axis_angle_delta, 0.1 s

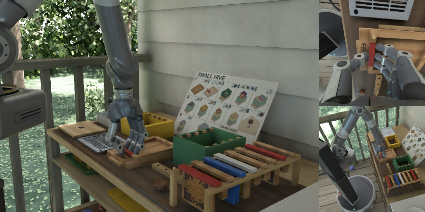R 421 -188 57, 3 -2 -100, 82 -57 3, 14, tips 0 -20 176, 30 19 178, 0 18 178, -30 17 178. Base. Camera -542 -611 445, 93 30 -23, 30 -95 0

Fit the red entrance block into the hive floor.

position: 0.0 0.0 0.0; gripper: 2.3; thumb: 0.0 -0.5 0.0; index: 0.0 0.6 0.0; middle: 0.0 0.6 0.0; ring: 0.0 0.6 0.0
base: 0.0 0.0 0.0
